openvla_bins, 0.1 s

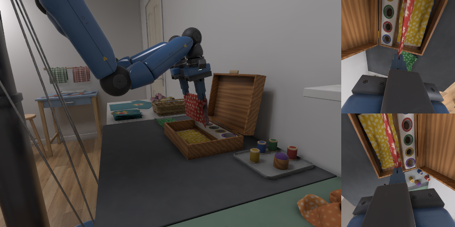R 125 -69 767, 21 93 29, 93 -29 24, 2. L 73 -105 925, 21 93 28, -93 28 -23, 2. Base. Camera 332, -4 -97 -24

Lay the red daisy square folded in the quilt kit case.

135 130 126 127 128 129 11 135 129 126 128 128 129 7 128 128 128
